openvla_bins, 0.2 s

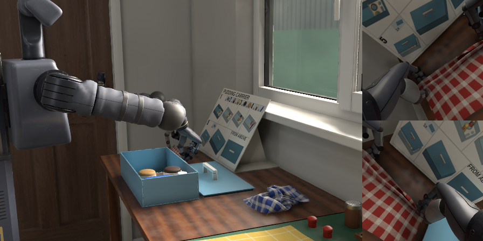R 24 151 1787, -17 98 13, 90 10 43, 0, tips 15 32 123, 23 42 123, 6 42 123, -10 42 56, -22 41 51. L -34 115 1983, -17 98 13, -97 -15 -17, 21, tips 15 -28 123, 24 -63 125, 6 -65 125, -10 -40 63, -21 -39 56. Base. Camera 508, -3 -98 -19

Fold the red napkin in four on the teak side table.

128 128 128 128 128 128 0 128 128 128 128 128 128 128 128 128 128 128 128 128 128 128 128 128 128 128 128 128 82 128 128 128 127 128 128 128 128 128 128 128 128 128 128 129 128 128 128
